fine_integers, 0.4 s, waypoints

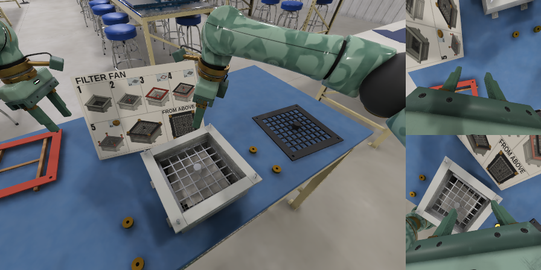R 534 9 237, 4 22 -97, 98 -19 0, 78. L 509 386 235, -4 -14 -99, -100 -4 5, 53. Base. Head 0 46. Camera 148 0 552, 69 0 -72, 0 -100 0
53423,862,23741,-23000,-19075,-2644,7771,50934,38581,23522,21723,-20832,1039,5328,0,0,0,8,8040

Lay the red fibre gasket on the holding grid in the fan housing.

53243,-4168,26917,-18580,-22944,-2157,8171,45353,51551,19344,24327,-18818,385,4731,3,26,-5,2,8043
